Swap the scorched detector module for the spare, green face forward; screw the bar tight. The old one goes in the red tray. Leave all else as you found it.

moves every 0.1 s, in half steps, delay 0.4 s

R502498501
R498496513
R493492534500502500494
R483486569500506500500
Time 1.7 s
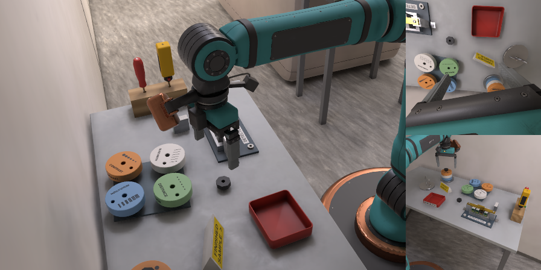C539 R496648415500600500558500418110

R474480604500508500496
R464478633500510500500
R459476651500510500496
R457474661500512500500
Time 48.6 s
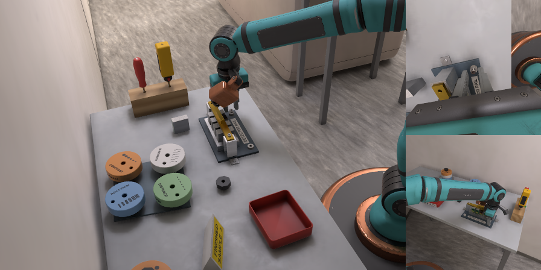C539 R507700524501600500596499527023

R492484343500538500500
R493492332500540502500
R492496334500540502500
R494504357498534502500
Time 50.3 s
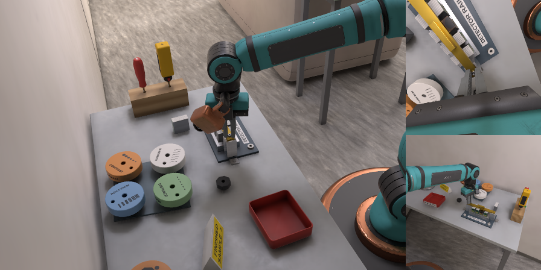C539 R504690478501600500599499489009

R504490500500448502500
hold
R504492499
R506480500500498500500
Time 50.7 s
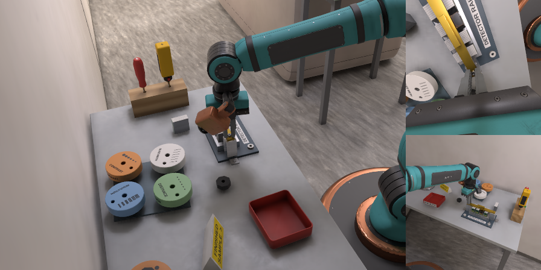C539 R504689478501600500598499517009

R512468501
R537468510
R564480518
R581506523
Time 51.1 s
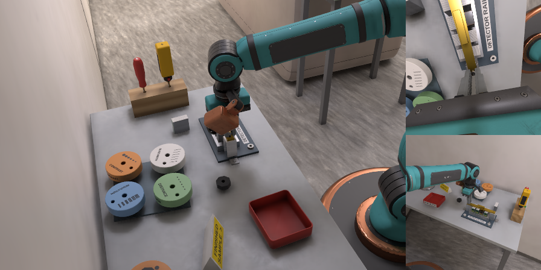C539 R505688478500600500596500527009

R581534521
R560562515
R535578508
R517572505
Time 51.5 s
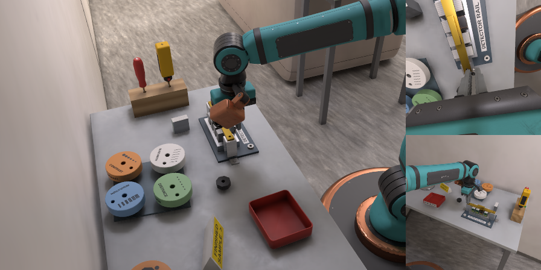C539 R510685479500600500596500527009

R508558502
R504542501
R504532499
R502520499
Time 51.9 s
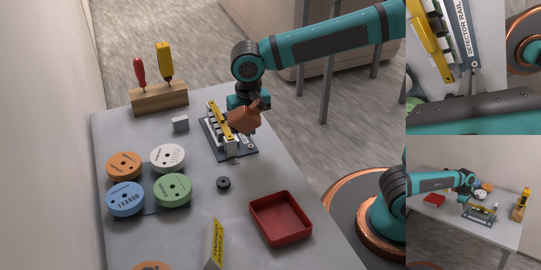C539 R519695482500600500596500527009

hold
R502502501
hold
hold
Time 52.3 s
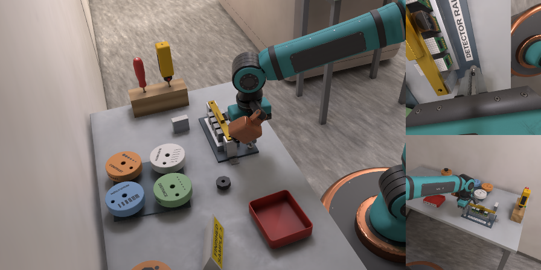C539 R519701482500600500596500527009

hold
R502498501500500500514
hold
hold
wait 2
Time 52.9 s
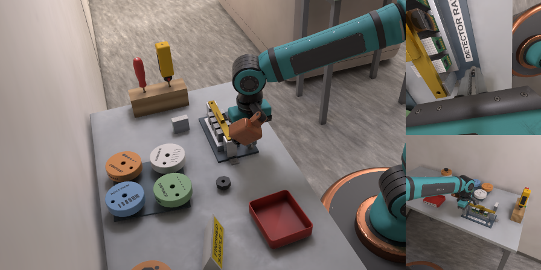C539 R519702482500600500596500527009

hold
R502494499
R502476499
R502454501
R497426503
R489408511500500500503
R465414530
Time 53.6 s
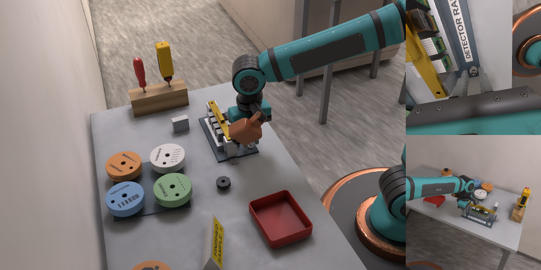C539 R519702482500600500596500527023

R440436550
R416464570
R405484579
R413500573
